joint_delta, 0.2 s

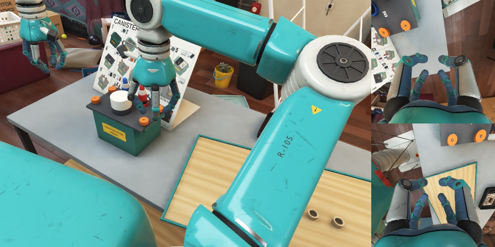R joints 114 47 -70 104 117 -96 145, 383 -82 244, 0 1 -100, 48 -88 -1, 34, tips 0 -24 123, 24 0 124, 0 24 123, -24 0 123. L joints 102 70 -65 102 -68 105 -101, 442 262 244, 0 0 -100, -93 -36 0, 33, tips 0 23 123, 23 0 123, 0 -23 123, -23 0 123. Torso joints 315. Base. Camera -12 -280 566, 74 23 -63, 35 -94 6

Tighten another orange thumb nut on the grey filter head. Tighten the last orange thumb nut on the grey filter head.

done
